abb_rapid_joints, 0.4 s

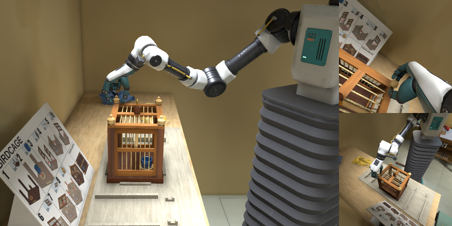R joints 27 32 91 13 -86 28, 530 -478 243, -1 -2 -100, 85 -52 0, 29, tips 15 25 124, 24 69 125, 6 69 125, -10 40 63, -22 39 56. Torso joints 446. Base. Camera 1028 574 621, -54 -77 -34, -83 56 5
MoveAbsJ [26.7,32.4,91.4,13.1,-85.7,27.7], vmax, fine, tool0;
g_MoveTo 29.2;
Set_thumb [14.8,24.6,124.4];
Set_index [23.9,68.9,125.3];
Set_middle [6.1,68.8,125.1];
Set_ring [-9.7,39.6,62.9];
Set_little [-21.8,39.2,56.4];
Set_torso [445.9];
Set_base [0.0,0.0,0.0];

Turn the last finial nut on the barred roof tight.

MoveAbsJ [29.1,44.4,84.2,54.4,-79.9,-19.2], vmax, fine, tool0;
Set_thumb [14.7,24.6,124.4];
Set_index [23.9,68.3,125.3];
Set_middle [6.0,68.5,125.0];
Set_ring [-9.7,39.3,65.6];
Set_little [-21.2,39.1,58.5];
Set_base [-0.1,0.0,0.0];
